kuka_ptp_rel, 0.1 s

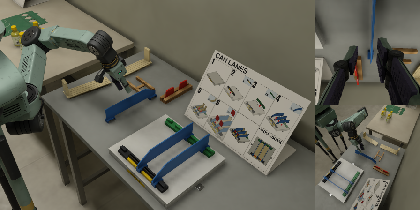R joints -58 105 58 130 79 98 104, 613 -62 145, 36 -1 -93, 0 100 -1, 30. Torso joints 586. Base. Camera -15 -959 966, 51 57 -64, 75 -66 1

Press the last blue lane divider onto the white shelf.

PTP_REL {A1 -0.13, A2 0.00, A3 -0.03, A4 0.09, A5 0.12, A6 0.03, A7 0.13}
